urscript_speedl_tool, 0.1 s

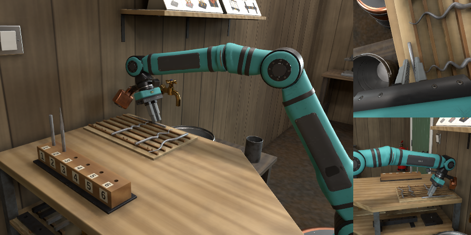R -68 397 1113, 34 90 -28, -63 0 -78, 14. Base. Camera 1282, 1 33 94, 100 -4 0

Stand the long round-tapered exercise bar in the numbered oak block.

speedl(in_tool([-0.007, -0.001, 0.010, 0.00, 0.00, 0.00]), a=5)
rq_move(222)
set_base([0.000, 0.000, 0.00])
